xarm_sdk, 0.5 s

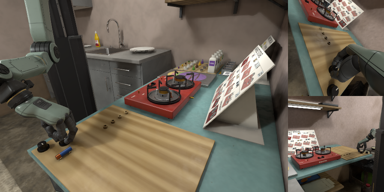R 537 76 35, -1 0 -100, 27 96 0, 19, tips 20 35 149, 31 72 150, 8 73 150, -14 48 78. Base. Camera 1005 258 373, -88 21 -43, 26 97 -4
arm.set_servo_cartesian([537.0, 75.7, 35.1, -179.9, -0.3, 164.5])
arm.set_gripper_position(138)
arm.move_thumb(19.7, 34.8, 148.5)
arm.move_index(30.9, 72.5, 150.2)
arm.move_middle(8.4, 72.7, 149.5)
arm.move_ring(-13.5, 48.4, 78.1)
base.move(0.0, 0.0, 0.0)

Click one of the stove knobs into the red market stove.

arm.set_servo_cartesian([537.1, 75.7, 58.4, -179.9, -0.3, 164.5])
arm.set_gripper_position(21)
arm.move_thumb(20.8, 47.0, 145.6)
arm.move_index(29.7, 65.9, 148.2)
arm.move_middle(7.4, 67.3, 147.6)
arm.move_ring(-13.5, 48.9, 71.6)
base.move(-0.1, 0.0, 0.0)
